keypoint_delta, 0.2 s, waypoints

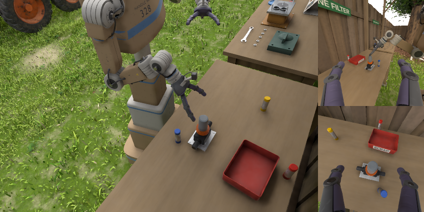R 90 648 574, 57 77 -29, -41 -4 -91, 126, tips 0 -74 146, 0 74 147. L 162 517 999, -13 7 -99, -99 -6 13, 126, tips 0 75 146, 0 -74 147. Base. Camera 1711, -8 74 67, 99 11 0

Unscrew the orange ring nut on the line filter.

R499503501503497500493507504t500500500i500500500 L500500500 B501500500
